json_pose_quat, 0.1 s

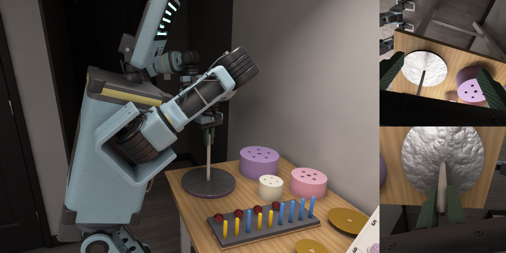R 365 9 1059, 0 0 -100, -98 -21 0, 13. L 407 289 1174, 1 -16 -99, 100 0 0, 110. Base. Camera -67 -913 1478, 33 88 -33, 93 -36 -1
{"right": {"position": [0.365, 0.009, 1.059], "rotation": [0.001, -0.779, 0.627, 0.000], "gripper": 0.013}, "left": {"position": [0.407, 0.289, 1.174], "rotation": [0.059, 0.703, 0.706, -0.056], "gripper": 0.110}, "base": [0.000, 0.000, 0.000]}

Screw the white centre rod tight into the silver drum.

{"right": {"position": [0.365, 0.009, 1.055], "rotation": [0.000, -0.780, 0.626, -0.004], "gripper": 0.008}}
